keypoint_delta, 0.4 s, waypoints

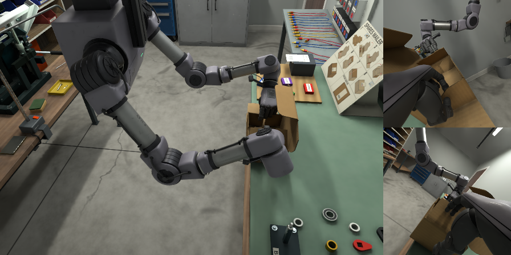R 214 718 676, 6 90 43, 12 -44 89, 75, tips 15 1 125, 25 92 125, 5 91 125, -11 40 66, -27 37 60. L 254 780 891, -16 96 -24, 9 25 96, 0, tips 15 -36 108, 21 -50 109, 5 -45 63, -12 -43 56, -28 -40 50. Base. Camera 1660, -4 67 74, 100 5 0

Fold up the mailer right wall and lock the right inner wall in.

R501505519498497494498513482t500504500i499495500m500495501r500500500l500500500 L498505501499499499499499499t501494498i499508495m500500500r500500500l500500500 B500500500
